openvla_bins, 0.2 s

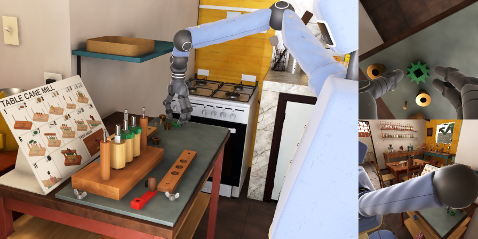R -14 -10 1670, -5 95 31, 68 26 -69, 60, tips 0 -42 177, 15 41 178, -15 41 178. Base. Camera 573, 6 -95 -32

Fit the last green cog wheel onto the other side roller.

128 139 132 126 128 129 102 128 128 128 128 128 128 128 128 128 128 128 128
